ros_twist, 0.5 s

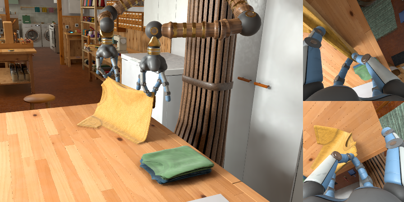R 609 -44 1077, 0 0 -100, -100 -7 0, 0, tips 0 -10 177, 115 0 177, 1 5 173, -115 0 177. L 577 385 1076, 0 0 -100, -100 -7 0, 0, tips 0 5 179, 115 0 177, 0 -15 179, -115 0 177. Base. Camera 1319 1535 1440, -52 -81 -28, -85 53 3

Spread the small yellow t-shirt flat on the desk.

right_twist: {linear: {x: -0.042, y: -0.003, z: 0.054}, angular: {x: 0.00, y: 0.00, z: 0.00}}
right_gripper: {position: 0.000}
right_thumb: {thumb_x: 0.000, thumb_y: 0.000, thumb_z: 0.000}
right_index: {index_x: 0.000, index_y: 0.000, index_z: 0.000}
right_middle: {middle_x: 0.000, middle_y: 0.000, middle_z: 0.000}
right_ring: {ring_x: 0.000, ring_y: 0.000, ring_z: 0.000}
left_twist: {linear: {x: -0.041, y: -0.003, z: 0.054}, angular: {x: 0.00, y: 0.00, z: 0.00}}
left_gripper: {position: 0.000}
left_thumb: {thumb_x: 0.000, thumb_y: 0.000, thumb_z: 0.000}
left_index: {index_x: 0.000, index_y: 0.000, index_z: 0.000}
left_middle: {middle_x: 0.000, middle_y: 0.000, middle_z: 0.000}
left_ring: {ring_x: 0.000, ring_y: 0.000, ring_z: 0.000}
cmd_vel: {linear: {x: 0.000, y: 0.000}, angular: {z: 0.000}}
